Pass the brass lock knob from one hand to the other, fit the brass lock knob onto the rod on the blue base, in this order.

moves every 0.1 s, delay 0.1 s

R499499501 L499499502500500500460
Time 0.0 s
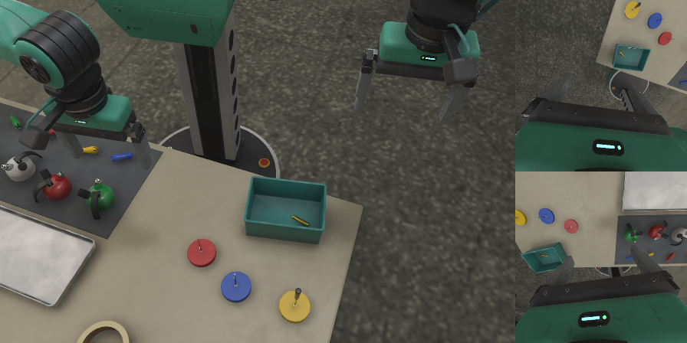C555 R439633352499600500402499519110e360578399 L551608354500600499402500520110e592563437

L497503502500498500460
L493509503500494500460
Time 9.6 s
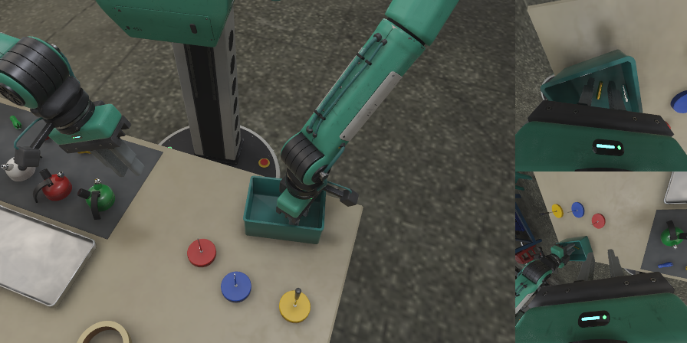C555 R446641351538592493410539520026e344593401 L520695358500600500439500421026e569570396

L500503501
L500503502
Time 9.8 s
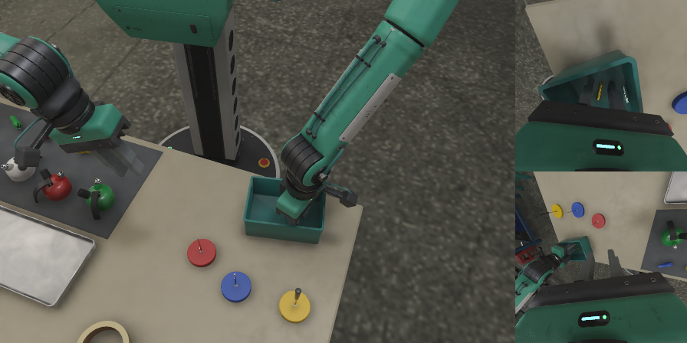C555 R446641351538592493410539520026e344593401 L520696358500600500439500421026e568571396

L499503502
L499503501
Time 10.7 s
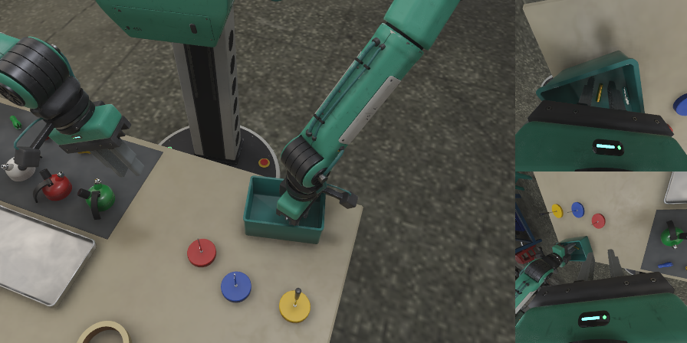C555 R446641351538592493410539520026e344593401 L520696358500600500439500421026e568571396

L499498501499500500481
hold
L500499501500500500500
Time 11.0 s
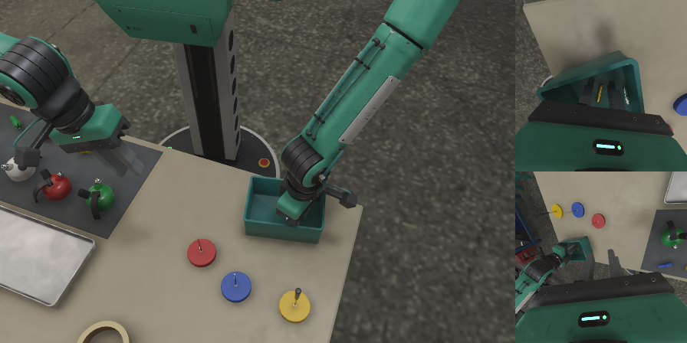C555 R446641351538592493410539520026e344593401 L520696358500600499439499421009e568571396

L500499501
hold
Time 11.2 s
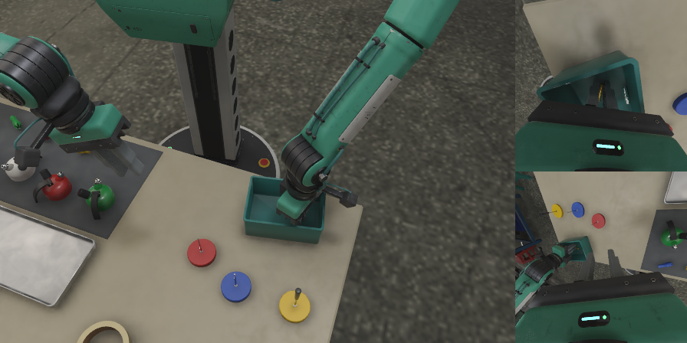C555 R446641351538592493410539520026e344593401 L520696358500600500439500421008e569571396

hold
R500500502501503499500 L499493501500500500496
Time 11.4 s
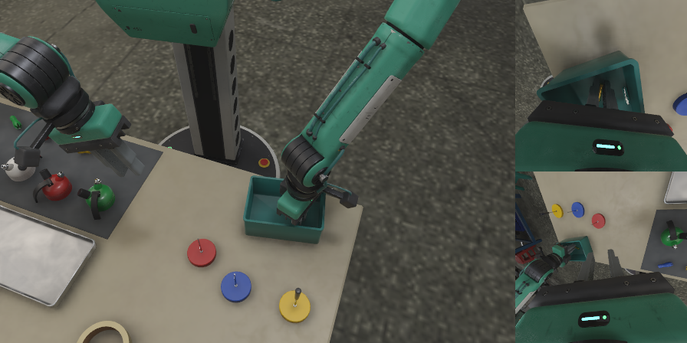C555 R446641351538592493410539520026e344593401 L520696358500600500439500421008e569571396

R501500502503508497500 L499485501
R502501502506515494500 L499473502
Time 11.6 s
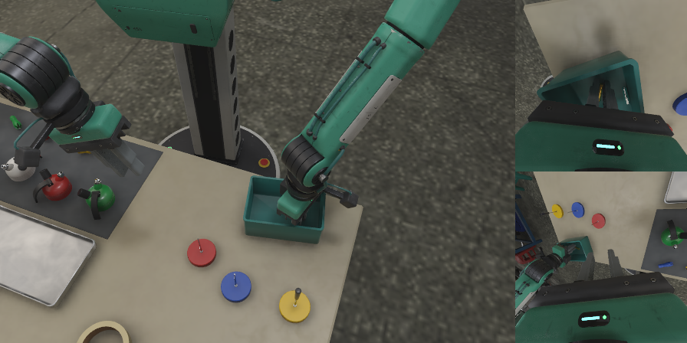C555 R446641351539592493411539523026e344593401 L520695358500600500439500421008e569570398

R503502502508521492500 L498463502500500500508
R504504503510525491500 L495457501499501502500
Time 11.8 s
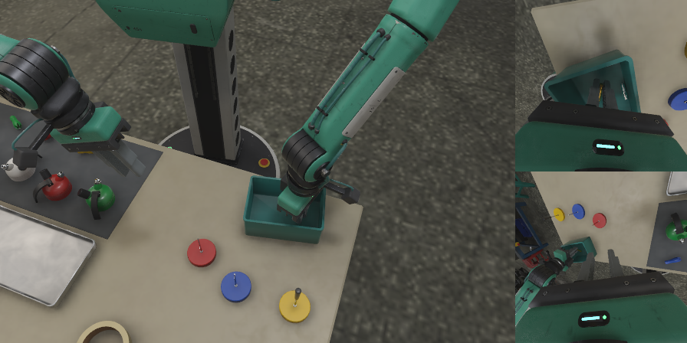C555 R447641351542590492417542537026e342595402 L520689358500600500439500421007e572566402

R505504502512527490500 L491456499498503505500
R505504502513528489500 L483458496496507511500
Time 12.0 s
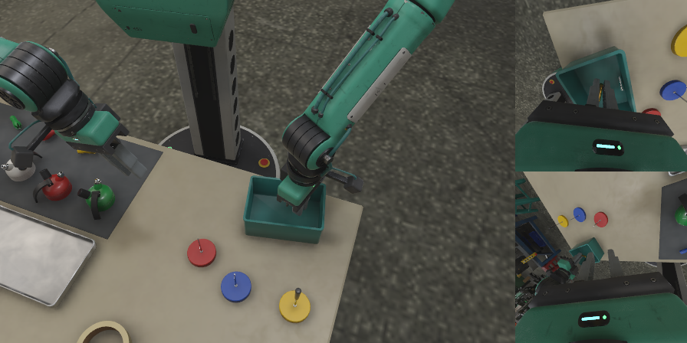C555 R448642351546588491429543555026e341596402 L519679358497600498438497422008e575564407

R505504502514528488500e493505503 L473462494493510517500
R505504502515527488500 L463469491490512521500
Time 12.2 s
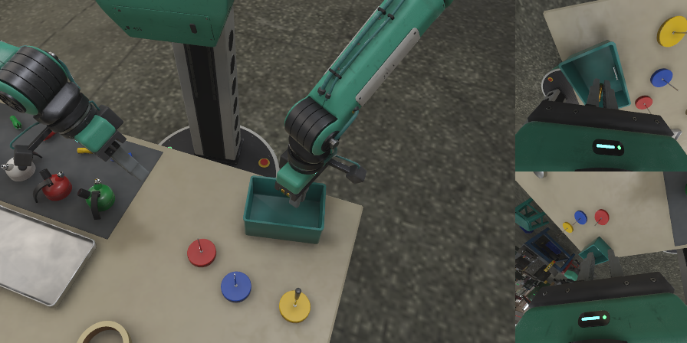C555 R449643351551585489446542572026e339597403 L515671357488599495434488426008e581566413

R505504502516526488500 L456476489487514523500
R504504502516526488500 L450484488485514524500
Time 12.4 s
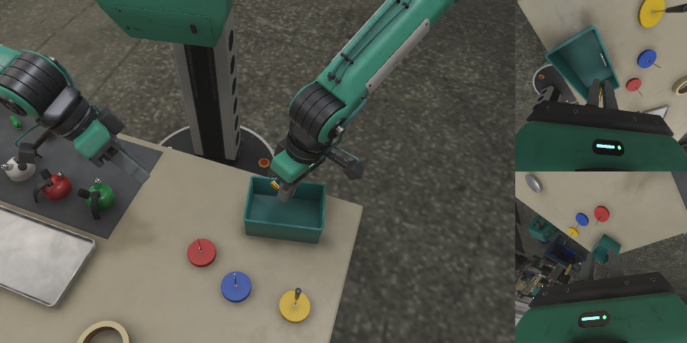C555 R451644352556582488465537586026e338598404 L507664354472595489430472434008e586571415

R504504502517525488500 L447489488484514525500
R505504503518524487500 L446491488483513524500
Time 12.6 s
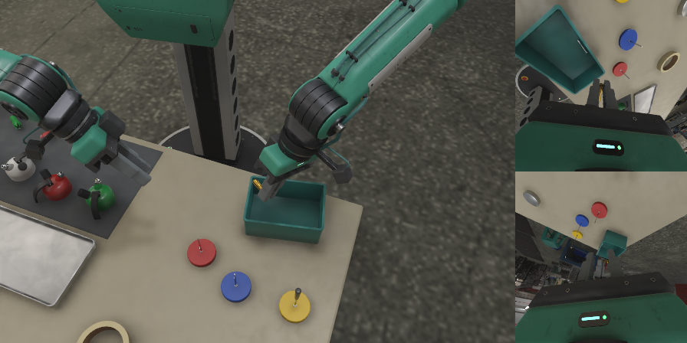C555 R452645352561578486485529595026e336599404 L496661352454587483431453445008e588577414

R505504502518524487500 L448492488482512523500
R504503502518523488500 L450492490482511522500
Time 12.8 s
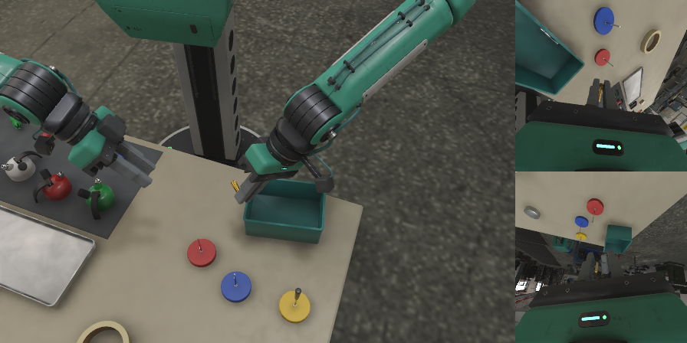C555 R453646352564575485500519598026e336600404 L488660350442579479434440455008e588580413

R504503502519522487500e496504502 L455492491483509520500e496530481
R505503503520522487500e496505502 L467494494487506515500e496524485
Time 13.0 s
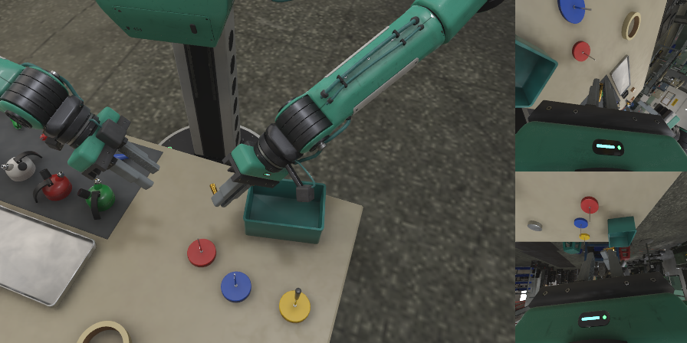C555 R454647352569571483522501597026e334601405 L476658347426562474444422472008e587589407

R504504503521521487500e497508501 L479496496491503509500
R504504503521520486500e497509501 L489498499495501505500
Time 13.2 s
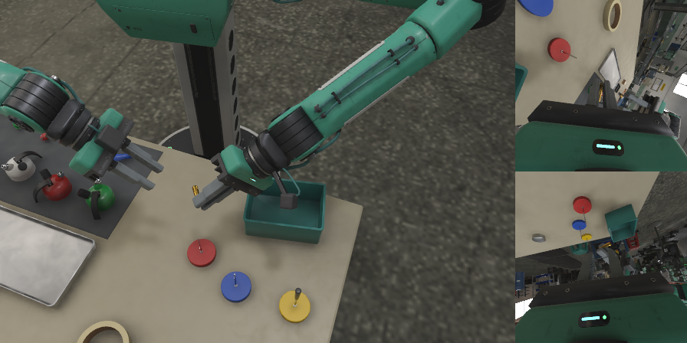C555 R455648352573566482537484591026e333602406 L470656345420553472451415481008e587593405

R504503502521520486500
R505503502523519486500
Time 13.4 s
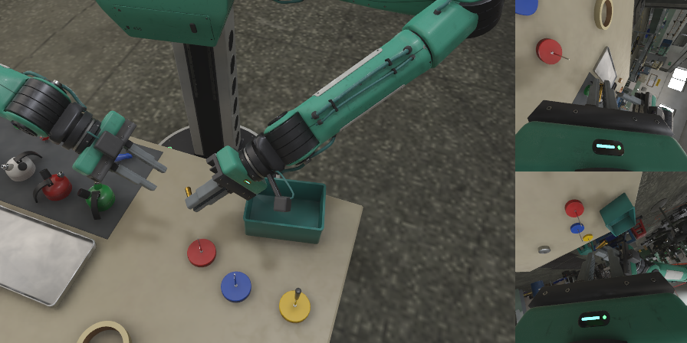C555 R456650353577562481548466581026e332603406 L468656344418550471453413484008e587594405

R505503503524519485500
R504504502524518485500
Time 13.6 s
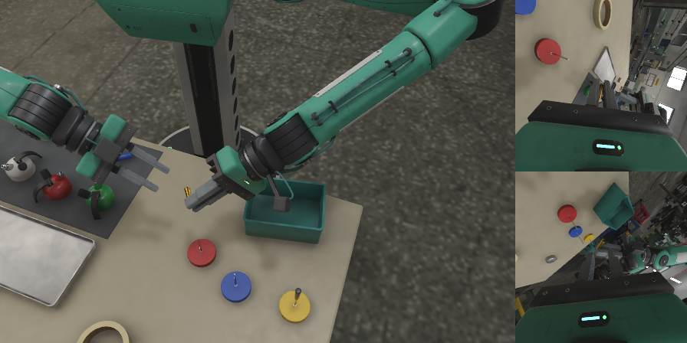C555 R458650353580557480554447566026e332605406 L468656345418550471453413484008e587594405

R504503502523516486500
R504503503522515487500
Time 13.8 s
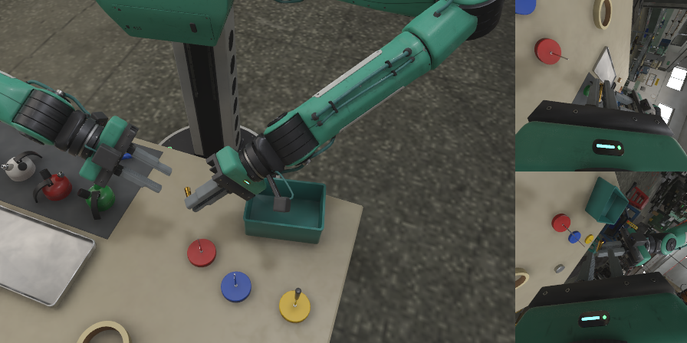C555 R458651353583552479555431548026e331607407 L468656345418550471453413484008e587594405

R503502503520513488500
R502501502515509491500
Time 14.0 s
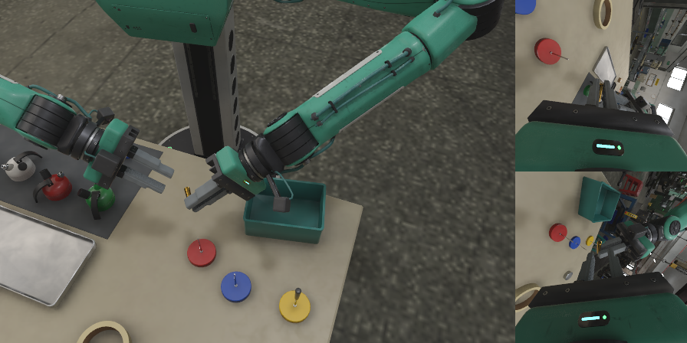C555 R459652353585547478552420530026e331607407 L468656344418550471453413484008e587594405

R501501502509505494500
R501500502504503497500
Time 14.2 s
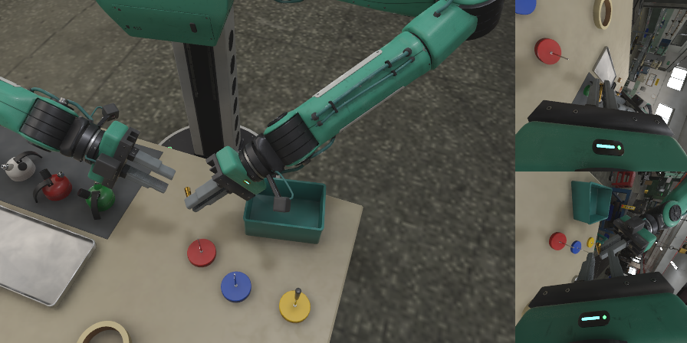C555 R460652353587544477549415519026e331609407 L468656345418550471453413484008e587594405

hold
hold
